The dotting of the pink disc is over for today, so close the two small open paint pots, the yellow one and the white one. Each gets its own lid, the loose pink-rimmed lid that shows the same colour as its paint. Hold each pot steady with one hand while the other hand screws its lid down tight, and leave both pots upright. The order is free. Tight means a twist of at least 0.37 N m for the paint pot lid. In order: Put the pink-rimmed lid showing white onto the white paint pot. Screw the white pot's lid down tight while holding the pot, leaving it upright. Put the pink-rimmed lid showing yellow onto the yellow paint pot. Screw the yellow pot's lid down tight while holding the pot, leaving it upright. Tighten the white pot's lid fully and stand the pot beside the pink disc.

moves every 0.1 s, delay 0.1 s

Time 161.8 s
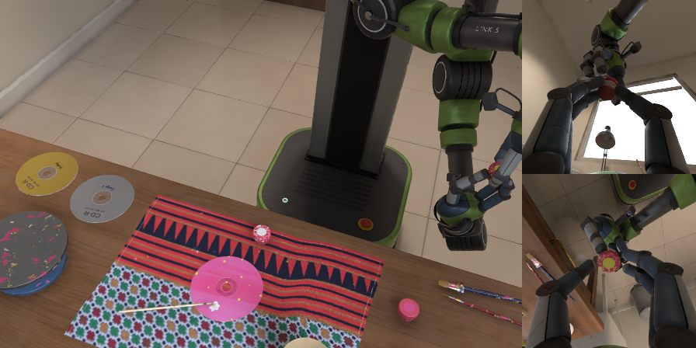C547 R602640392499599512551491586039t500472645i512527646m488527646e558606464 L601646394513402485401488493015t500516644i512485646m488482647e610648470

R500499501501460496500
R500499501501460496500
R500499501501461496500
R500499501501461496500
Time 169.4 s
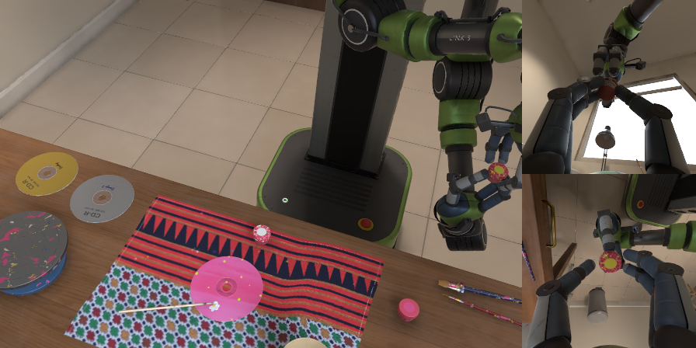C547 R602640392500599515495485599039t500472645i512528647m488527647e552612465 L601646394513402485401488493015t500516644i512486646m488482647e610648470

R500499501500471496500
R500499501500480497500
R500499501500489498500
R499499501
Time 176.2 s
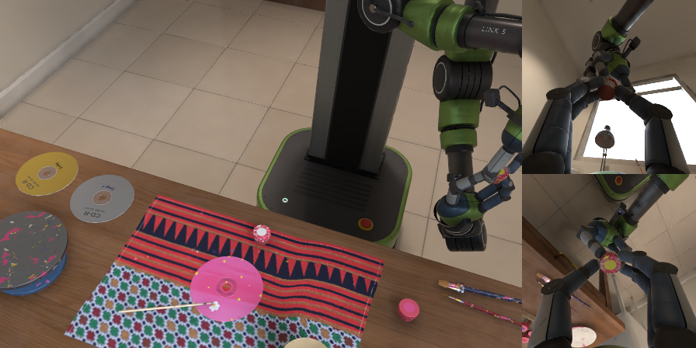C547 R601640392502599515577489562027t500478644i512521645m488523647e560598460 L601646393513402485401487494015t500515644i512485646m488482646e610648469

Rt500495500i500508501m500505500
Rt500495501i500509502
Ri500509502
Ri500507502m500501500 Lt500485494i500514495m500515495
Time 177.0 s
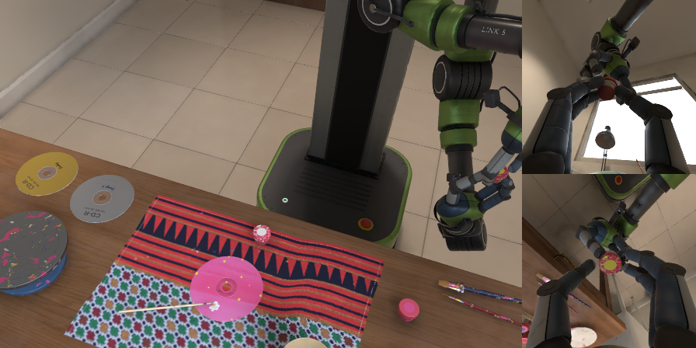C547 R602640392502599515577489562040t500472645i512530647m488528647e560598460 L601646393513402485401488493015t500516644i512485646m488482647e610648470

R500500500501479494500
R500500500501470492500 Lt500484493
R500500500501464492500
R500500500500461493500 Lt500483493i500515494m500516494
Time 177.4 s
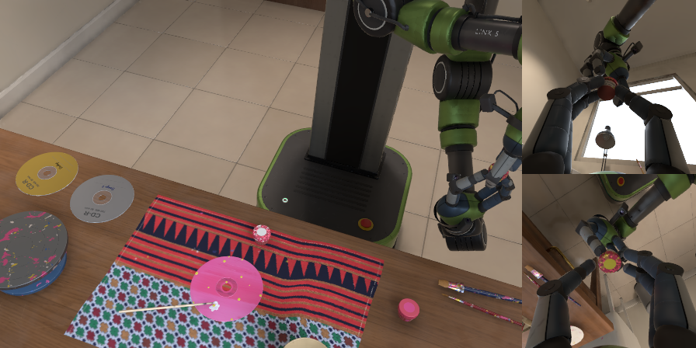C547 R602641391505598517561483577039t500472645i512528647m488528647e557603462 L601646393513402485401488493015t500516644i512485646m488482647e610648470

R501499500500460493500
R501499501500459493500
R501499501500458493500
R500499501500458494500
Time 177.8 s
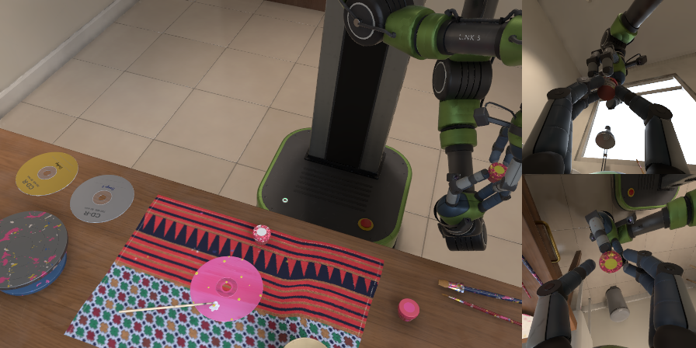C547 R603641391504598520523480595039t500472645i512528647m488528647e553608463 L601646394513402485401488493015t500516644i512486646m488482647e610648470

R500499500500459494500
R500499500500461494500
R500499501500465494500
R500499501500474496500
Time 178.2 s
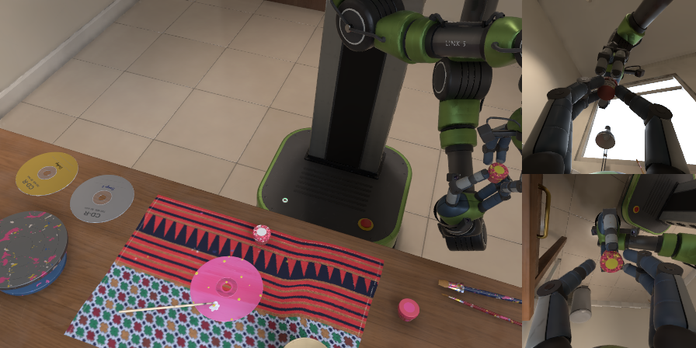C547 R603641391501598522479479596039t500472645i512528647m488528647e550610463 L601646394513402485401488493015t500516644i512486646m488482647e610648470

R500499501500484497500
hold
hold
hold
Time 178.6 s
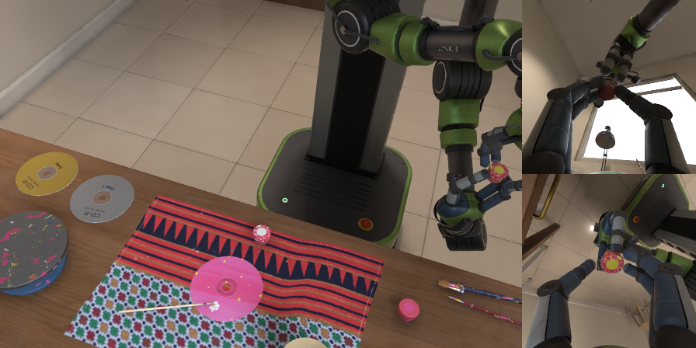C547 R603641391500598522462480590039t500472645i512528647m488528647e549611462 L601646393513402485401488493015t500516644i512486646m488482647e610648470

hold
R499498502t500503500i500496500m500496500
R498498502t500505500i500494500m500495500
R498497503501500500500m500495500
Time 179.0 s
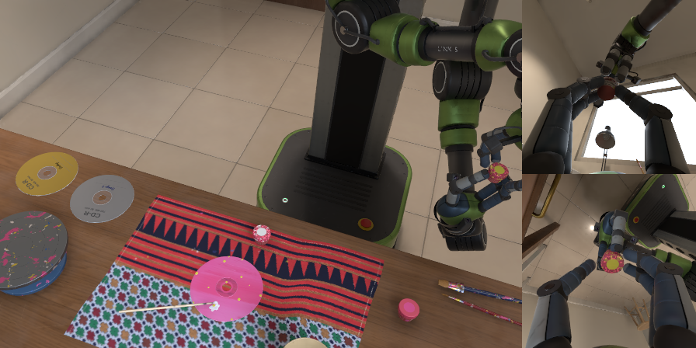C547 R603641391500598522461480590036t500473645i512526647m488526647e549611462 L601646394513402485401488493015t500516644i512486646m488482647e610648470

Rt500505500i500498500m500495500
Rt500505500i500500499m500495500
Rt500505500m500495500
R499499501500501501500t500503499i500496499m500497499
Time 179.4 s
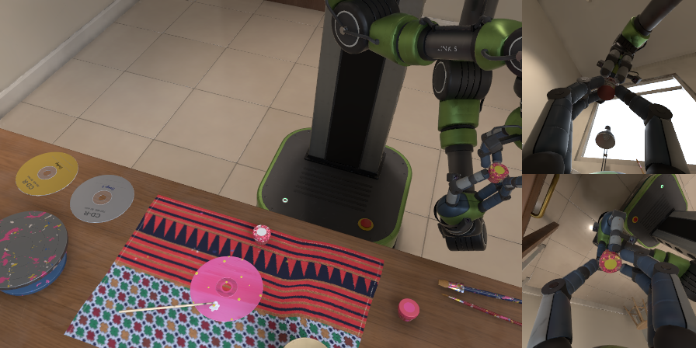C547 R602640392500597523461479590027t500478646i512524647m488521647e549611462 L601646393513402485401488493015t500516644i512486646m488482647e610648470

R499499501500503501500t500510496i500490498m500491497
R499499501500505501500t500518492i500484495m500485494
R499499501499506501500t500520491i500484495m500483494
R499499501499505501500t500517493i500485496m500485495
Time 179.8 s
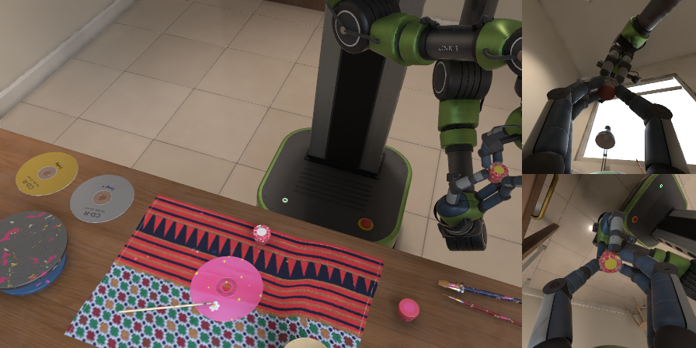C547 R602640392500597523464479591023t500481645i512522646m488520646e550610462 L601646393513402485401488493015t500516644i512486646m488482647e610648470

Rt500514495i500487497m500487496
R499499501500502500500t500516494i500485496m500485495
Rt500518493i500484494m500483494
Rt500519492i500483494
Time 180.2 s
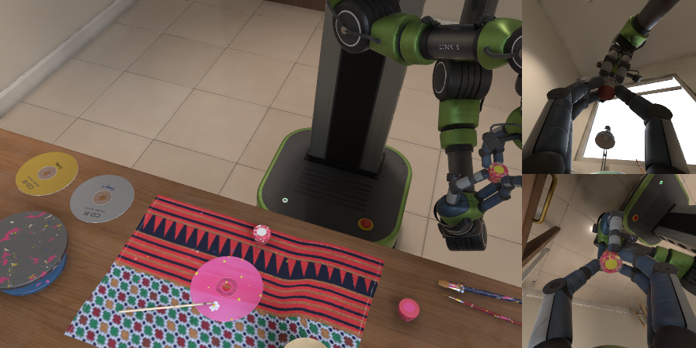C547 R602640392500597522467479592023t500481644i512522647m488520646e550610462 L601646394513402485401488493015t500516644i512486646m488482647e610648470

hold
R499499501500501500500t500521491i500481493m500481493 Lt500480491i500517493m500518493
R499499501500504501500t500523490i500480493m500479492 Lt500477489i500519492m500520492
R499500501499509501500t500523489i500479492 Lt500476488m500521491
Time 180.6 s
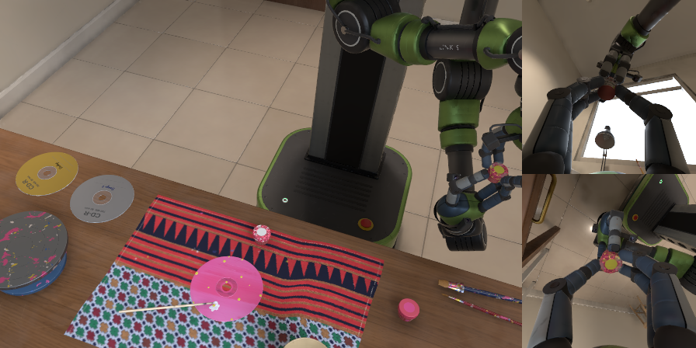C547 R602640391501597523468479592022t500481644i512521646m488520646e550610462 L601646393513402485401488493015t500516644i512486646m488482646e610648470

R499500501499514502500 Li500520491
R498500501499516503500 L500499501
R498500501499514502500
hold
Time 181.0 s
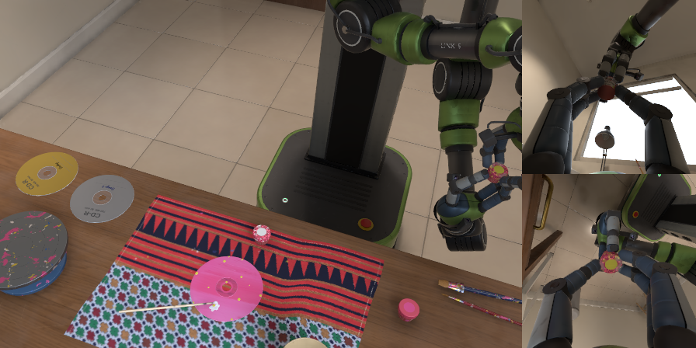C547 R602640391501597522480479596022t500481644i512521646m488520646e551610463 L601646394513402485401488494015t500515644i512485646m488482646e610648469

R499500501500505501500
R499501502500503501500
hold
hold
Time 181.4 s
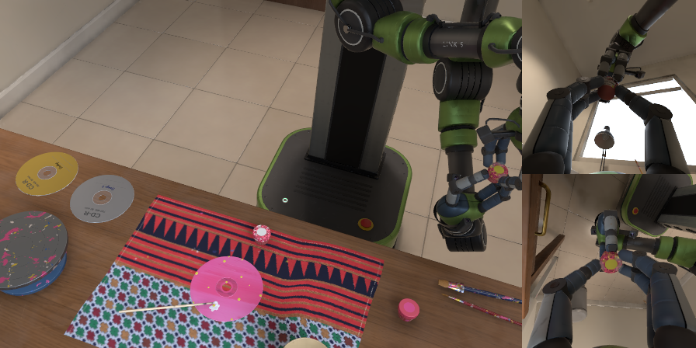C547 R602640391502597522485478596022t500481644i512521646m488520646e551610463 L601646394513402485401487494015t500515644i512485646m488482646e610648469

hold
hold
hold
R499500501 L500498500
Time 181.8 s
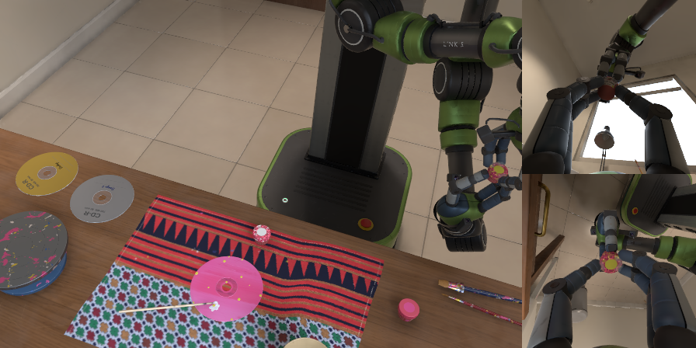C547 R602640391502597522485478596022t500481644i512521646m488520646e551610463 L601646394513402485401487494015t500515644i512485646m488482646e610648469

hold
hold
R499501502499505501500
R498501502499509502500
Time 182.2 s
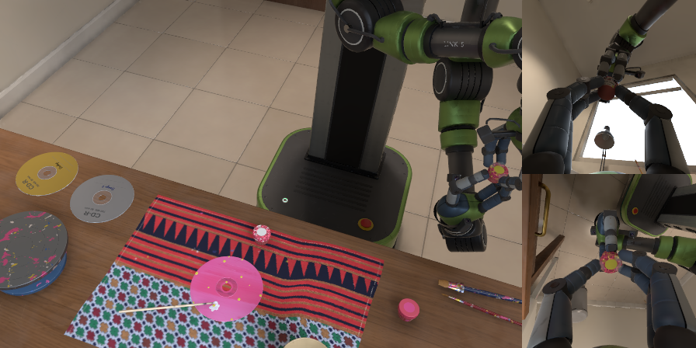C547 R602640391502597522485478596022t500481644i512521646m488520646e551610463 L601646393513402485401487494015t500515644i512485646m488482646e610648469

R498501502499512502500
R498501502499513502500
R499501501499510502500
hold
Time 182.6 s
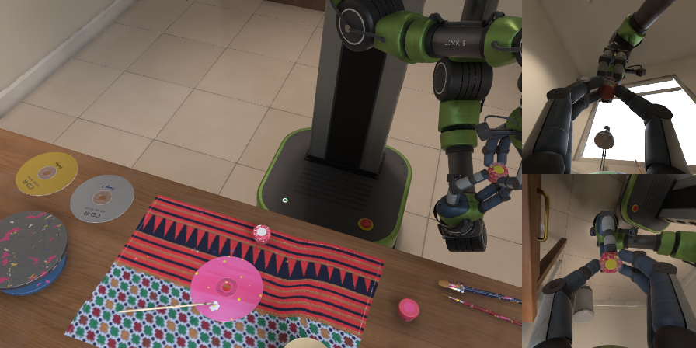C547 R602640391503598522496478598022t500481644i512520646m488521646e552609463 L601646393513402485401487494015t500515644i512485646m488482646e610648469

R500501502
hold
hold
Rt500512496i500490497m500488497
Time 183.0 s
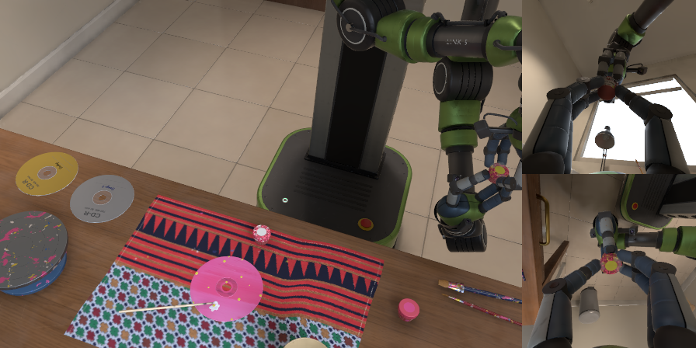C547 R602640391503598522499478598022t500481644i512520646m488521646e552609463 L601646393514402485401487494015t500515644i512485646m488482646e610648469

Rt500501500i500500501m500499500
Rt500499500i500502500m500501500
Rt500498500i500503500m500503500
Rt500497499i500503499m500504500
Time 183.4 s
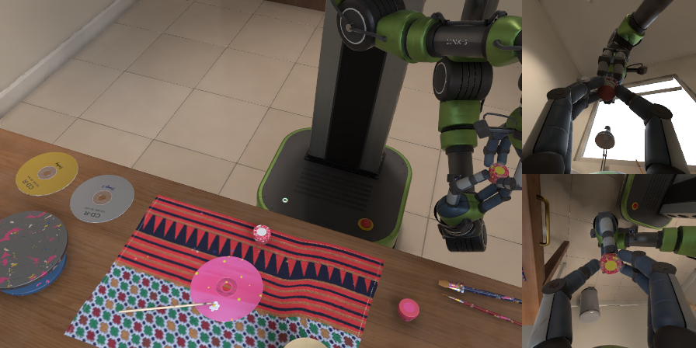C547 R602640391503598521500479598026t500479645i512522647m488523646e552609463 L601646393513402485401487494014t500515644i512486646m488482646e610648469

Rt500495500i500505500m500505500
Rt500494501i500505500m500505501
Rm500505500
Ri500502500m500502500
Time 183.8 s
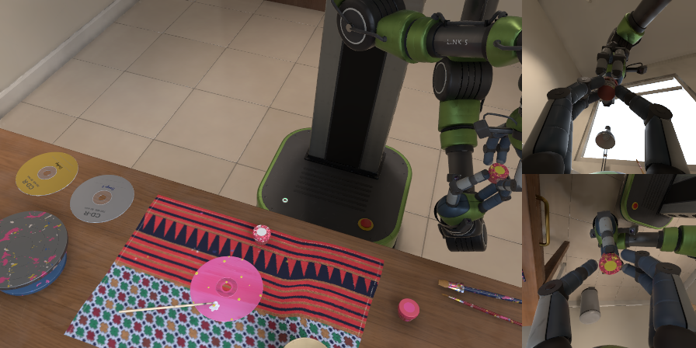C547 R602641391502598521500479598036t500473645i512526646m488528647e552609463 L601646393513402485401488493014t500515644i512486646m488482646e610648469

Rm500499500
hold
hold
R500498501499503500500
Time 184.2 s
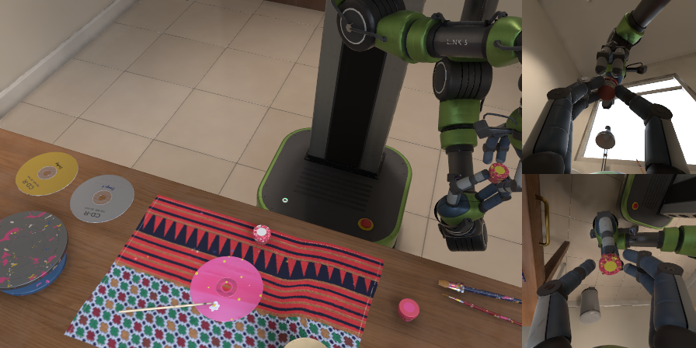C547 R602641391502598521500479598038t500472645i512527647m488528647e552610463 L601646393513402485401488493014t500515644i512486646m488482646e610648470

R501497501498507501500
R501497501497515503500
R501496501496523505500
R501497500496527505500
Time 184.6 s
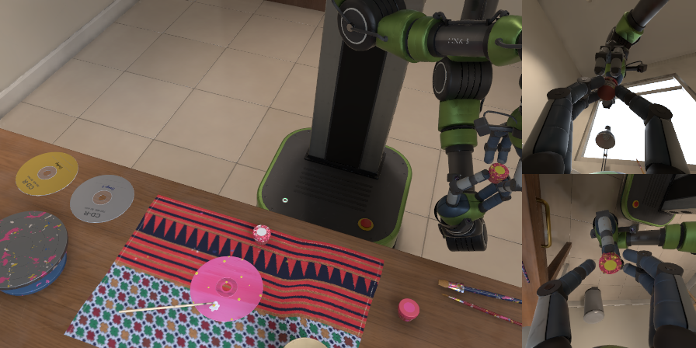C547 R602640391503598519509481598038t500472645i512527647m488527647e553609464 L601646393513402485401488493014t500515644i512486646m488482646e610648470

R500497500497527505500 Li500519492
R500498501498522503500
hold
R500499502500507501500
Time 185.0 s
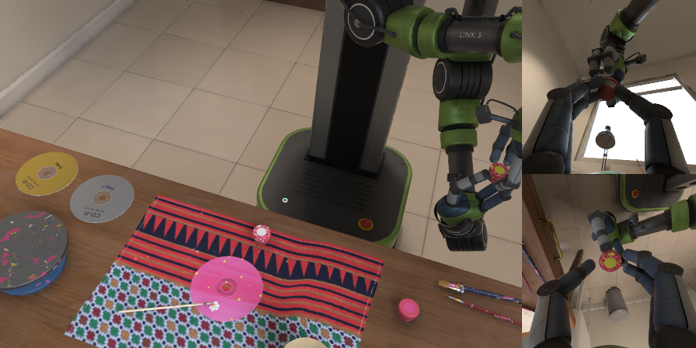C547 R602640391503599516536484592038t500472645i512527647m488527647e556607464 L601646393513402485401488493014t500515644i512486646m488482646e610648470

R499499501
hold
hold
hold
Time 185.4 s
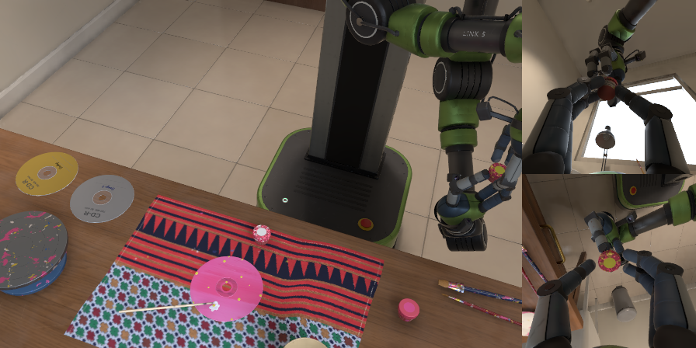C547 R602640391503599516539484591038t500472645i512527647m488527647e556606463 L601646393513402485401488493014t500515644i512486646m488482646e610648470

R499499501t500505500i500495500m500495500
hold
R498499501t500505500i500495500m500495500
Rt500505500i500495500m500495500
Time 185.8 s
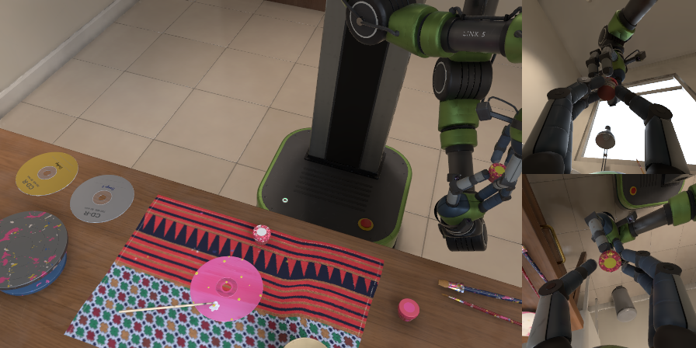C547 R602640391503599516539484591030t500476645i512524647m488523647e556606463 L601646393513402485401488493014t500515644i512486646m488482646e610648470

Rt500505500i500495500m500495500
Rt500501500i500500499m500495500
R499500501500501501500t500499500m500494500
R499500501500502501500t500508497i500493498m500494498 L500498501
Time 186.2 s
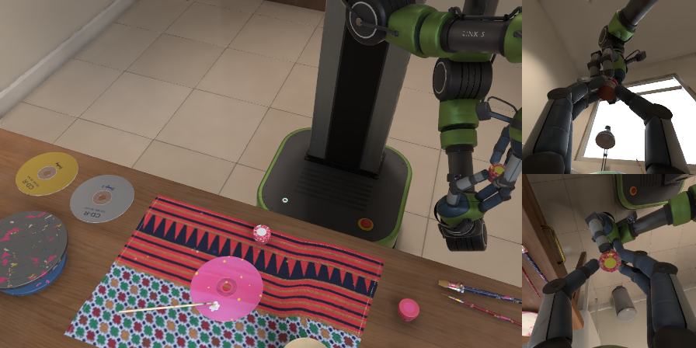C547 R602640391503599516539484591027t500478646i512523647m488521647e556606463 L601646393513402485401488493014t500515644i512486646m488482646e610648469

R499500501500503501500t500517494i500486497m500489496
R499500502500503500500t500523490i500482494m500484493
Rt500521491i500482494
R499500502t500518493i500484495m500485495
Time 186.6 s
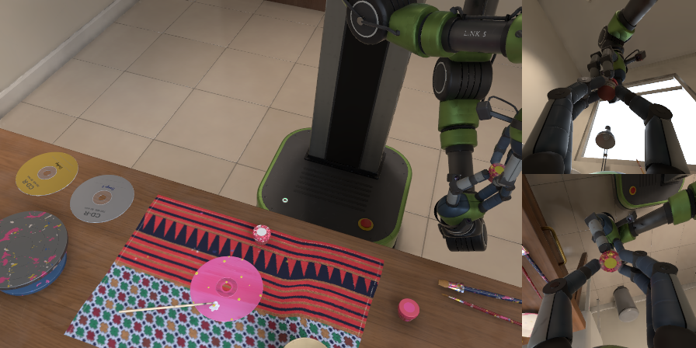C547 R602640391503599516542484589023t500481645i512522646m488519646e556606463 L601646393513402485401488493014t500515644i512486646m488482646e610648470

Rt500515495i500486496m500488496
Rt500517493i500485495m500486495
Rt500519492i500483494m500484494
Rt500520492i500482494
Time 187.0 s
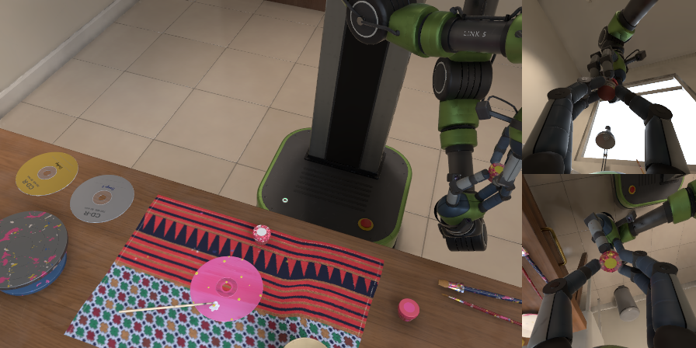C547 R602640391503599516542484589023t500480645i512522646m488519646e556606463 L601646393513402485401488493014t500515644i512486646m488482646e610648470

R499499501499501501500t500522490i500480493m500482493
R499500502499504501500t500524489i500479492m500480492
R499500502499509502500
R498501502500514502500t500524489i500478492
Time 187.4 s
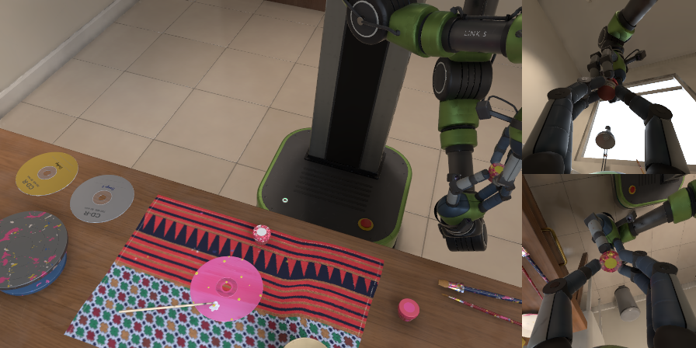C547 R602640391503599516544485588022t500481644i512521646m488519646e556605463 L601646393513402485401488493014t500515644i512486646m488482646e610648470

R498501502500518503500
R498501502500516502500
R499501502499512502500
R499500502
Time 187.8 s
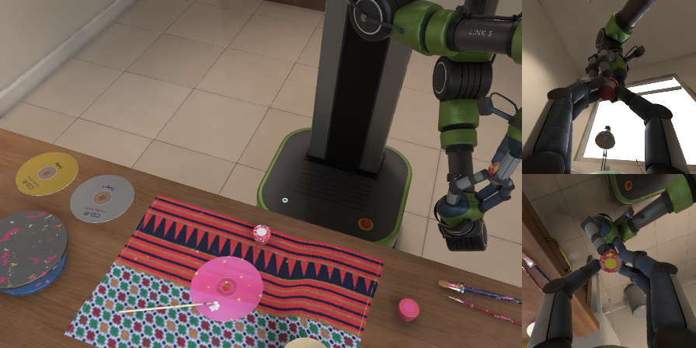C547 R602640391503599515558486580022t500481644i512521646m488519646e558603462 L601646393513402485401488494014t500515644i512486646m488482646e610648469

hold
hold
hold
R499500502500505501500
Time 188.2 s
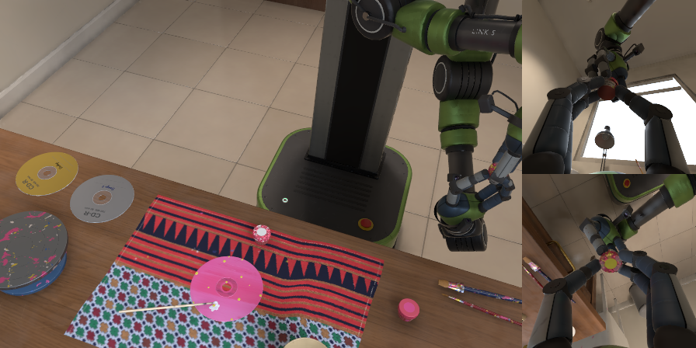C547 R602640391503599515561487578022t500481644i512521646m488519646e558603462 L601646393513402485401488494014t500515644i512486646m488482646e610648469

R499500502500508501500
R499500502500510501500
R499501502499509501500
R499501502499507501500
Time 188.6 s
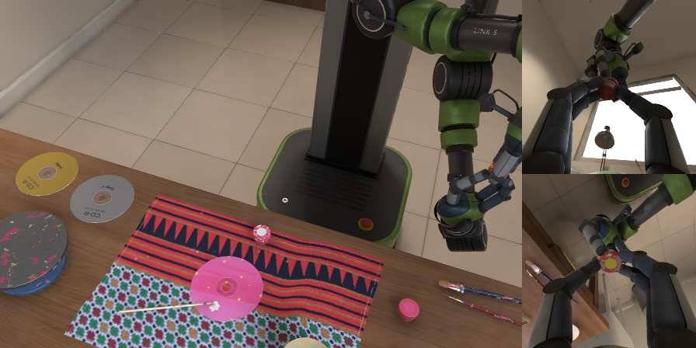C547 R602640391503599515566487574022t500481644i512521646m488519646e558601462 L601646393513402485401488494015t500515644i512485646m488482646e610648469

hold
hold
hold
hold
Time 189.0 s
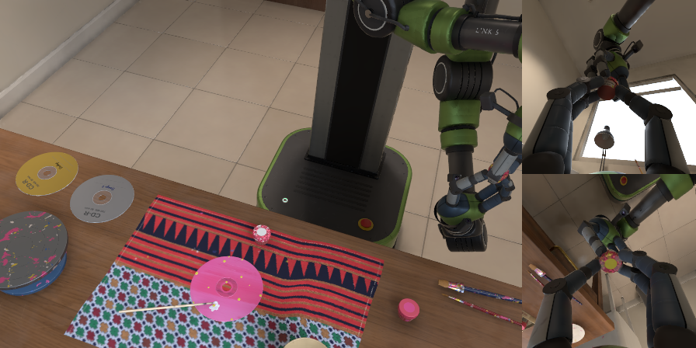C547 R602640391503599514569488572022t500481644i512521646m488519646e559601462 L601646393513402485401488495015t500515644i512485646m488482646e610648469

R499500501500504501500
R499500501500506501500
R499500501500508501500
R499501502499507501500
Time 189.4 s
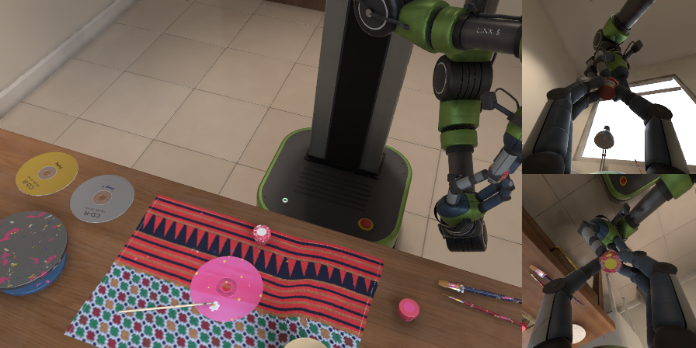C547 R602640391502599515571488570022t500481644i512521646m488519646e559600461 L601646393513402485401487495015t500515644i512485646m488482646e610648469

hold
hold
hold
hold
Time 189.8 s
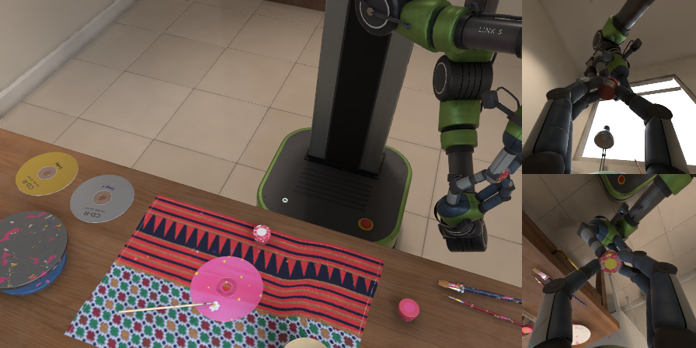C547 R602640391502599514573489567022t500481644i512521646m488519646e559600461 L601646393513402485401487495015t500515644i512484646m488482646e610648469

R499501501500502500500t500519493i500483495m500483494 Lt500488495i500511496m500511496
Rt500516495i500486496m500486495 Lt500501500i500501500m500501500
Rt500513496i500488497m500488496 Lt500501500i500499500m500499500
Rt500512497i500489497m500490497 Lt500502500i500498500m500496500
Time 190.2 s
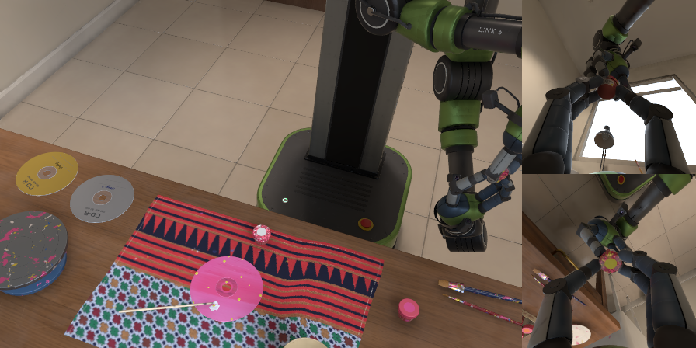C547 R602640391503599514574488567023t500480645i512521646m488519646e559599461 L601646393513402485401488494018t500517644i512483647m488482647e610648469

Rt500511497i500490497m500491497 Lt500502500i500497500m500496500
Rt500510497i500491497 Lt500508500i500491500m500492500
Rm500492498 Lt500515501i500485500m500489500
Rt500508498i500493498m500494498 Lt500517501
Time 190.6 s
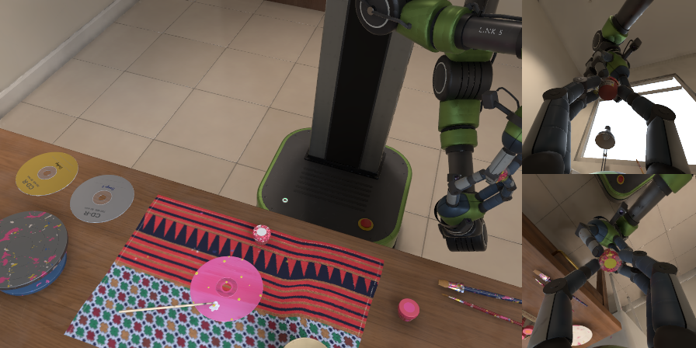C547 R602640391503599514574488566023t500480645i512521647m488519646e559599461 L601646393513402485401488493028t500523644i512478647m488477646e610648470

Rt500506498i500494498m500495498 Lt500509500m500491500
Lt500501500i500498500m500496500
Rt500506498 Li500501500m500499500
Ri500494499m500495499
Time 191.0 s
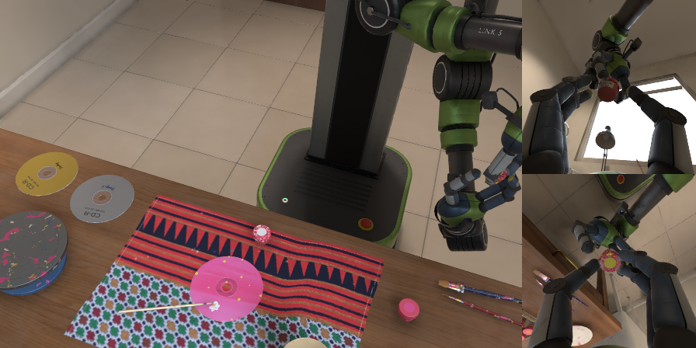C547 R602641391503599514574489566024t500479646i512522646m488519646e559599461 L601646393513402485401488493049t500534645i512467647m488468646e610648470

R500498501 Lm500501500
hold
R499494500
R497489499
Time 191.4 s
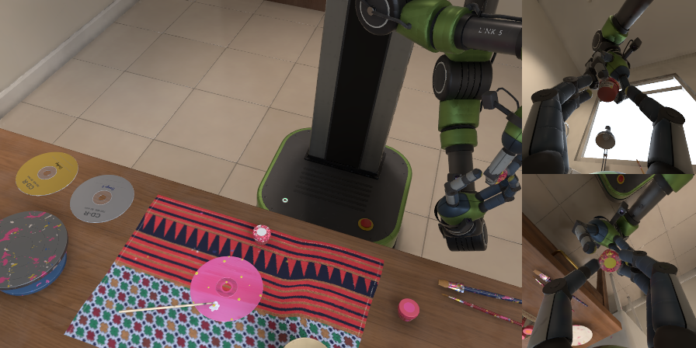C547 R602640391503599514574489566024t500479646i512522647m488520646e559599461 L601646393513402485401488493047t500532645i512468647m488469646e610648470

R490481494499500500500
R480474488498499500500
R467472479498498500500
R454476470497497500500
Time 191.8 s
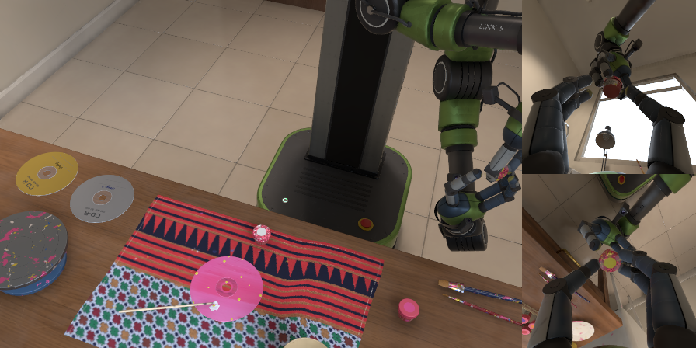C547 R598635389503599513574489566024t500479646i512522647m488520646e557598459 L601646393513402485401488493047t500532645i512468647m488469646e610648470

R442483462497496500500
R433491456496496501500
R428495453496496501500
R426498452496495501500
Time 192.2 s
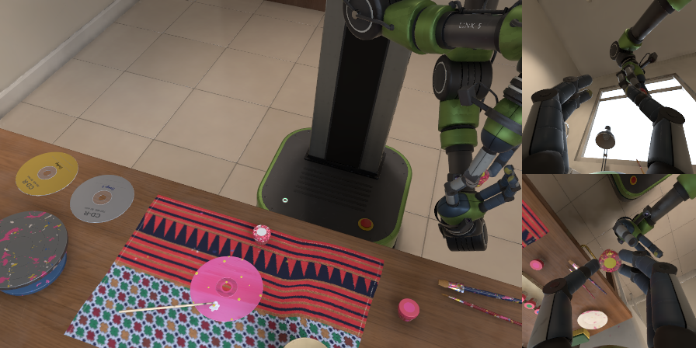C547 R581630377502599510572491569024t500479646i512522647m488520646e548599453 L601646393513402485401488493047t500532645i512468647m488469646e610648470

R427500453495495500500
R429504454495495500500
R435513458496496500500
R443525464496497501500
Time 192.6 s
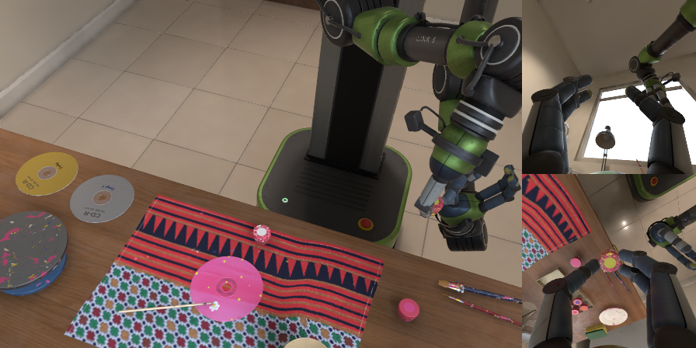C547 R559631362501600506568495573024t500479646i512522647m488520646e537599448 L601646393513402485401488493047t500532645i512468647m488469646e610648470

R452537469497497500500
R459547474497498500500t500507498i500493498
R464550478497498500500t500508497m500494498
R469548482t500509497i500492497
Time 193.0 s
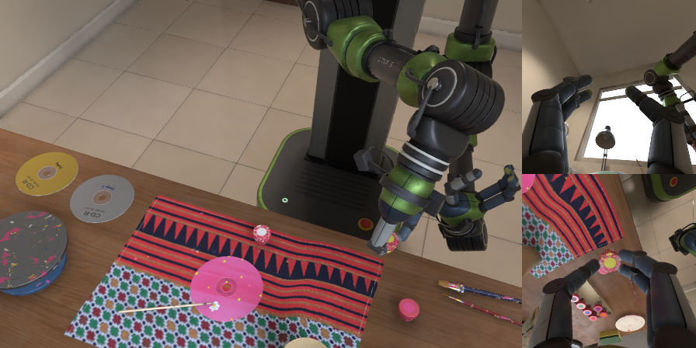C547 R544642352501600504566497575024t500479646i512522647m488520646e530599445 L601646393513402485401488493047t500532645i512468647m488469646e610648470

R476538486498498500500
R484525491498499500500
R491513496i500492498
R496505499t500505499i500494499m500495499
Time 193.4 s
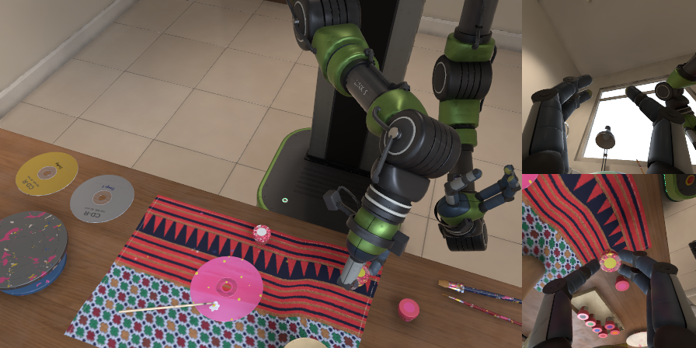C547 R537654348501600502564498576024t500479645i512522646m488520646e527599444 L601646393513402485401488493047t500532645i512468647m488469646e610648470

hold
hold
Rt500506498
hold
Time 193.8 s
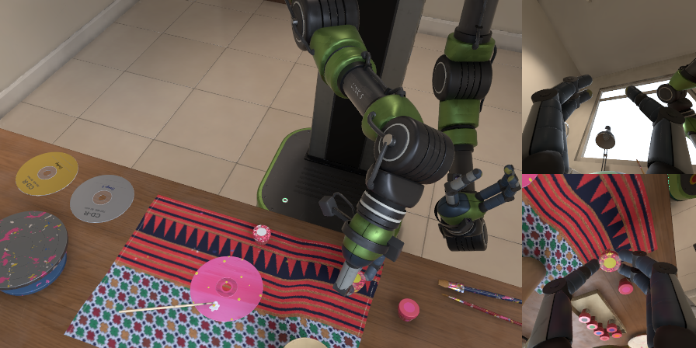C547 R536655347501600501564499576025t500479646i512521647m488519647e527599444 L601646393513402485401488493047t500532645i512468647m488469646e610648470

hold
hold
hold
L499500502
